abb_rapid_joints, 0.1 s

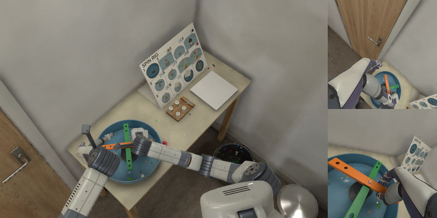R joints 33 7 -32 93 -12 -100 65, 610 -138 128, 6 3 -100, 76 -65 2, 18, tips 15 30 124, 24 63 126, 6 63 125, -10 43 56, -22 41 51. L joints 113 36 -86 108 -103 83 -30, 577 52 492, 38 -68 -63, -56 -71 42, 96, tips 15 12 123, 21 -106 124, 4 -106 125, -13 -107 122, -28 -104 102. Torso joints 766. Camera 88 241 1470, 35 -39 -85, -74 -67 0
T_ROB_R: MoveAbsJ [32.7,6.9,-31.7,93.1,-12.5,-100.3,65.3], vmax, fine, tool0;
T_ROB_R: g_MoveTo 18.4;
T_ROB_R: Set_thumb [15.0,29.7,124.2];
T_ROB_R: Set_index [24.0,62.9,125.6];
T_ROB_R: Set_middle [6.5,63.3,125.2];
T_ROB_R: Set_ring [-10.5,42.6,55.9];
T_ROB_R: Set_little [-21.9,41.5,51.0];
T_ROB_L: MoveAbsJ [113.2,35.9,-85.6,107.6,-102.7,82.8,-30.0], vmax, fine, tool0;
T_ROB_L: g_MoveTo 96.0;
T_ROB_L: Set_thumb [15.0,12.0,123.1];
T_ROB_L: Set_index [21.1,-105.6,124.2];
T_ROB_L: Set_middle [4.0,-106.2,125.3];
T_ROB_L: Set_ring [-12.6,-106.9,121.5];
T_ROB_L: Set_little [-28.2,-104.4,102.2];
Set_torso [766.4];

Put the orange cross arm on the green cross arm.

T_ROB_R: MoveAbsJ [32.5,7.0,-31.6,93.1,-12.5,-100.1,65.4], vmax, fine, tool0;
T_ROB_R: g_MoveTo 3.4;
T_ROB_R: Set_thumb [17.9,52.9,115.3];
T_ROB_R: Set_index [21.9,50.1,121.4];
T_ROB_R: Set_middle [5.9,51.6,120.2];
T_ROB_R: Set_ring [-10.7,42.8,55.5];
T_ROB_R: Set_little [-21.5,41.5,51.0];
